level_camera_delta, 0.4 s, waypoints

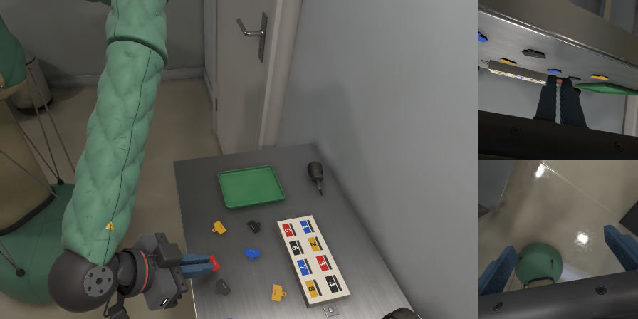R -323 361 64, 0 100 0, -51 0 -86, 110. L -34 548 285, 72 57 40, -49 0 87, 7. Camera 1450, 4 70 71, 100 -5 0

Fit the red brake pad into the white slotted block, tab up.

R501501500 L501499499500500500493
